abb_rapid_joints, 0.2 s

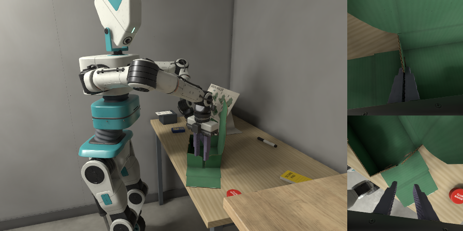R joints 102 39 -120 97 100 -63 4, 472 -187 883, 0 8 -100, 76 -65 -5, 41. L joints 91 24 -128 106 -134 56 -76, 494 116 800, 46 -1 -89, -1 -100 0, 2. Torso joints 391. Base. Camera 474 -1093 1342, -13 95 -29, 99 13 -2
T_ROB_R: MoveAbsJ [101.7,38.6,-120.0,97.2,99.9,-63.2,3.8], vmax, fine, tool0;
T_ROB_R: g_MoveTo 40.6;
T_ROB_L: MoveAbsJ [91.1,24.5,-127.9,106.5,-134.3,56.1,-75.9], vmax, fine, tool0;
T_ROB_L: g_MoveTo 2.3;
Set_torso [390.6];
Set_base [0.0,0.0,0.0];

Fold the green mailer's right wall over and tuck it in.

T_ROB_R: MoveAbsJ [101.2,41.4,-121.4,95.3,100.8,-62.8,18.3], vmax, fine, tool0;
T_ROB_L: MoveAbsJ [89.0,23.5,-128.5,104.5,-136.6,55.7,-74.7], vmax, fine, tool0;
T_ROB_L: g_MoveTo 0.3;
